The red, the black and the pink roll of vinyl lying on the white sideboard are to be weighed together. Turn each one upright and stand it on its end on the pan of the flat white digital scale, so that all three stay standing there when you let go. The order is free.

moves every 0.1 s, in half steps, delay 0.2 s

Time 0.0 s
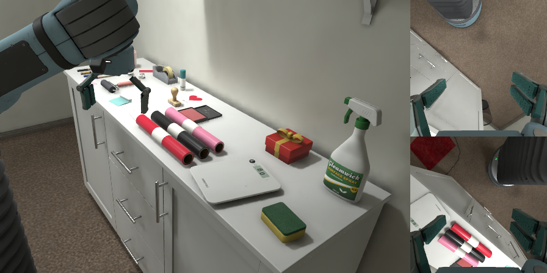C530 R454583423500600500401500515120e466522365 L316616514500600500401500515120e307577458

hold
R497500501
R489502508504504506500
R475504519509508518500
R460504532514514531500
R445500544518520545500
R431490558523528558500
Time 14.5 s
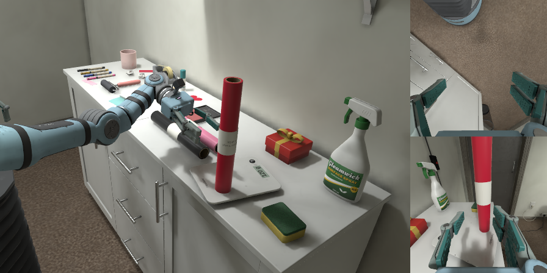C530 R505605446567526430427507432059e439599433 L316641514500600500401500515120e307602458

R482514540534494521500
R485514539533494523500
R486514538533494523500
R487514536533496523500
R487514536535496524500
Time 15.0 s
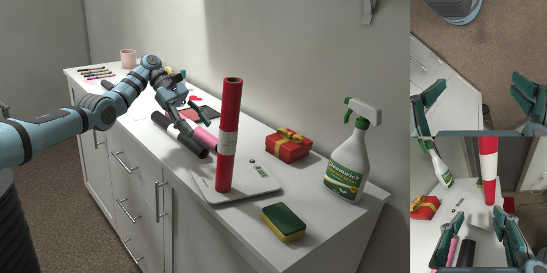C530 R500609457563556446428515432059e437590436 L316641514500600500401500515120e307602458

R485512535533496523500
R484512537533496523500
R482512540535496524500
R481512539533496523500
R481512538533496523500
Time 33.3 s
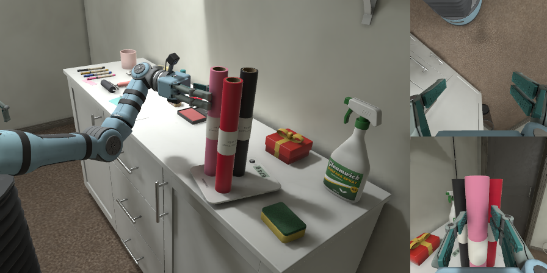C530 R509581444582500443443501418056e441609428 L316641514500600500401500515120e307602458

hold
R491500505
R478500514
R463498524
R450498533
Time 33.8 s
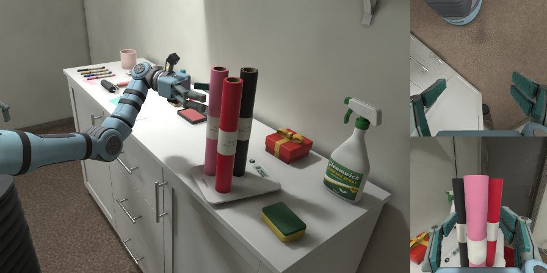C530 R508581445582500443443500418085e440609428 L316641514500600500401500515120e307602458

R440496540
R433494545
R431492546
R438492541
R450490533
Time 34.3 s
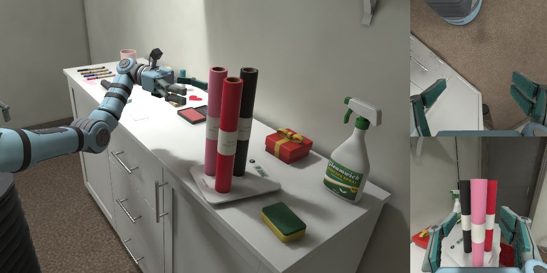C530 R495580454583500444444500417085e430607435 L316641514500600500401500515120e307602458

R461492525
R474494516
hold
hold
hold
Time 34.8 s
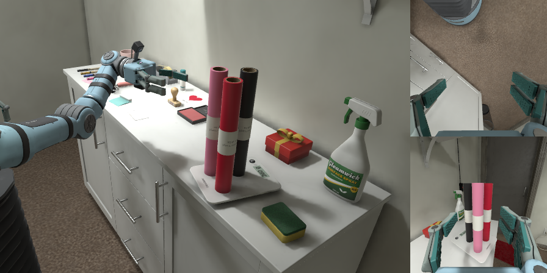C530 R482578462582500443443500418085e421600441 L316641514500600500401500515120e307602458

R500500500
hold
hold
hold
hold
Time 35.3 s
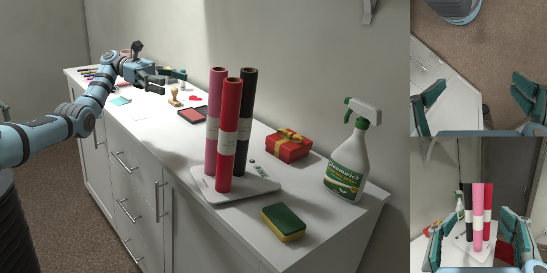C530 R482578462582500443443500418085e421600441 L316641514500600500401500515120e307602458

hold
hold
hold
hold
hold
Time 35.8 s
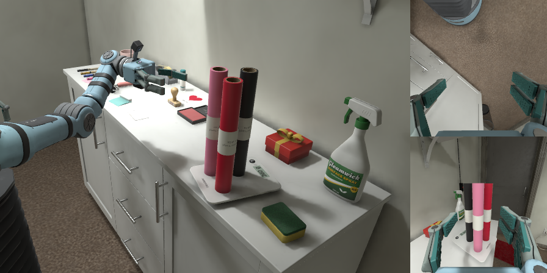C530 R482578462582500443443500418085e421600441 L316641514500600500401500515120e307602458

done
